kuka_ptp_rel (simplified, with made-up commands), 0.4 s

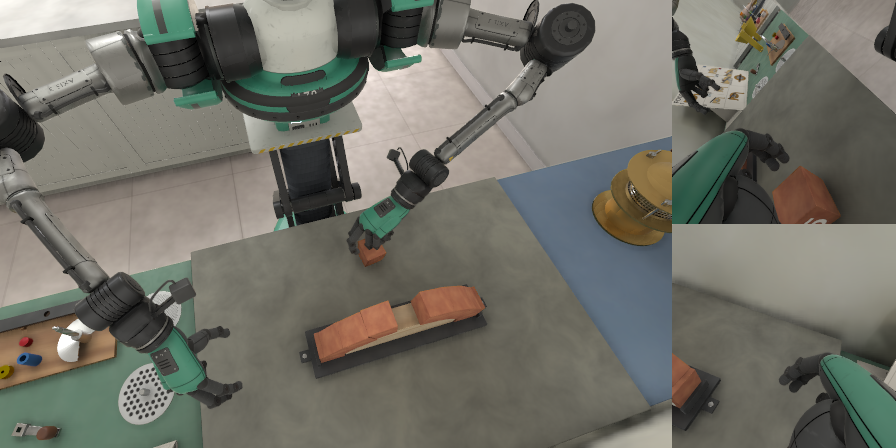R joints 103 71 -116 102 94 -36 37, 516 -262 140, -12 42 -90, 99 0 -13, 77, tips 15 1 124, 24 93 126, 7 93 126, -10 40 66, -21 39 60. L joints 96 63 -126 132 61 -21 -9, 333 79 69, 22 -7 -97, -11 99 -10, 72, tips 15 -3 125, 24 -90 126, 7 -89 125, -10 -40 66, -21 -39 59. Torso joints 308. Base. Camera 651 -95 759, -49 13 -86, 28 96 -1

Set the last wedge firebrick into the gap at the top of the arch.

R: PTP_REL {A1 0.02, A2 0.07, A3 -0.01, A4 0.06, A5 -0.02, A6 0.00, A7 0.00}
R: GRIP(77.4)
L: PTP_REL {A1 -6.05, A2 -2.38, A3 1.26, A4 -4.24, A5 -5.75, A6 2.50, A7 2.53}
L: GRIP(32.0)
L: SET_thumb({thumb_x 0.1, thumb_y -12.1, thumb_z 0.1})
L: SET_index({index_x 0.0, index_y 14.7, index_z 0.0})
L: SET_middle({middle_x 0.0, middle_y 14.7, middle_z 0.1})
